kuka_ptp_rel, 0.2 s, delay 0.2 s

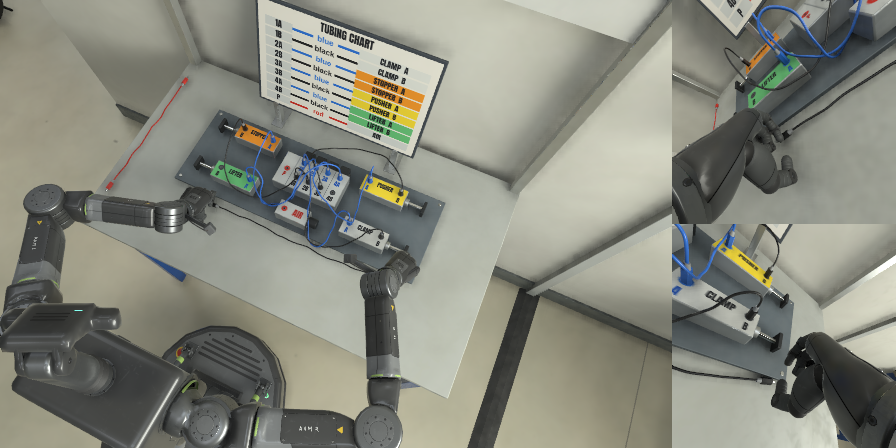R joints 99 72 -98 97 60 -60 47, 543 -447 888, -2 -9 -100, 97 -24 0, 13, tips 17 27 106, 17 67 108, 6 43 74, -10 40 66, -21 39 59. L joints 78 41 -84 115 39 -86 76, 498 144 833, -1 9 -100, -100 -6 0, 13, tips 18 -27 106, 17 -67 108, 6 -43 74, -10 -40 66, -21 -39 60. Torso joints 233. Base. Camera 184 -425 2094, 33 15 -93, 42 -91 0

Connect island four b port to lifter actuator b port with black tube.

R: PTP_REL {A1 -1.39, A2 -1.57, A3 -1.36, A4 -0.13, A5 -2.88, A6 -1.56, A7 7.45}
R: GRIP(13.1)
L: PTP_REL {A1 -0.29, A2 -0.44, A3 -0.01, A4 -1.23, A5 -0.29, A6 0.71, A7 -0.43}
L: GRIP(13.2)
